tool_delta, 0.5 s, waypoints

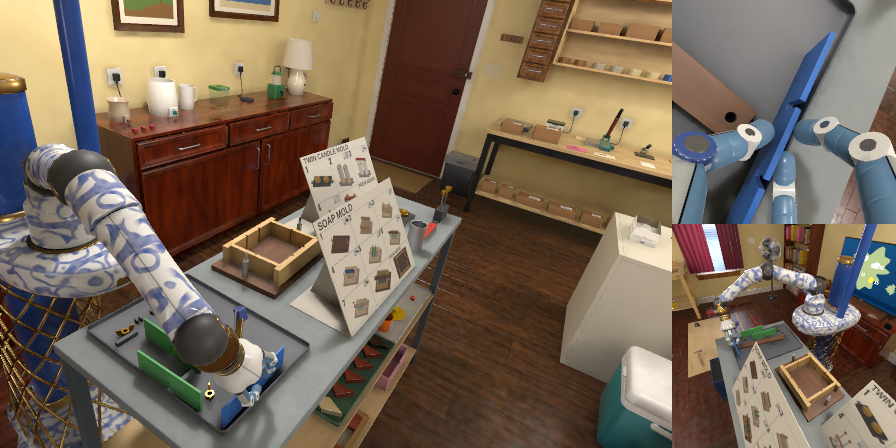R -68 657 557, 27 84 47, 88 -1 -48, 19, tips 0 -17 147, 15 9 147, -15 9 146. Base. Camera 1549, 6 47 88, 99 -13 0

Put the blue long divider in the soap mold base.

R497500504500500500492t500505500i496498500m504498500 B500500500
